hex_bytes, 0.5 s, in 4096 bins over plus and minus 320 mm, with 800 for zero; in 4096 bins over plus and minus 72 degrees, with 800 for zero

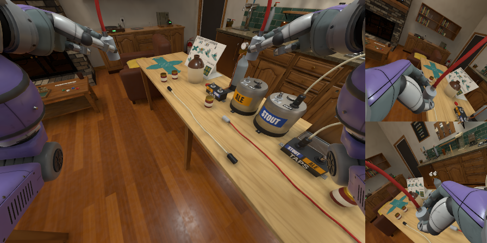R 179 83 333, -66 50 56, 65 0 76, 21, tips 15 27 124, 23 63 126, 7 64 125, -10 43 56. L -180 83 333, 66 50 56, 64 1 -77, 21, tips 14 -28 124, 24 -63 125, 6 -64 125, -10 -43 56. Base. Head 0 46. Camera 543, 0 72 70, 100 0 0

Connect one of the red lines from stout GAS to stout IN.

800800800800800800F0B800800800800800800800800800800800800800800800800800800F118067FF7FF8068017FE80080080080080080089080C7CE800800
